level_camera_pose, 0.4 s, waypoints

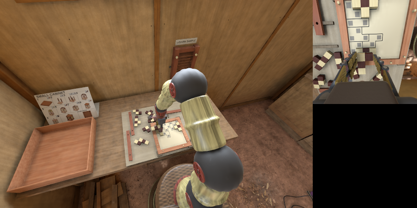R 30 877 468, -1 100 -1, 27 -1 -96, 54. Base. Camera 969, 0 77 63, 100 0 0
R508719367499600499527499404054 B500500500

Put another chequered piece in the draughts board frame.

R514723378500600500526500403046
